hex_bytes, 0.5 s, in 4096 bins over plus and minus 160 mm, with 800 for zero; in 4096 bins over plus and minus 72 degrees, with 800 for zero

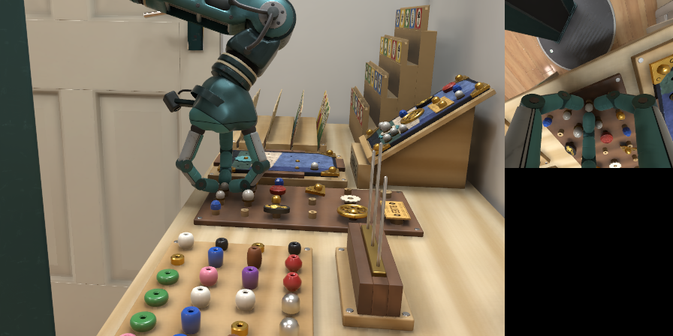R -37 240 733, 0 100 0, 87 0 49, 19, tips 0 -18 137, 15 9 136, -15 9 136. Base. Camera 248, 0 27 96, 100 -2 0

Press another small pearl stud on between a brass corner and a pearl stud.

8017FB811800800800F1980083F7FF7C97D27FF8377D27FF800800800
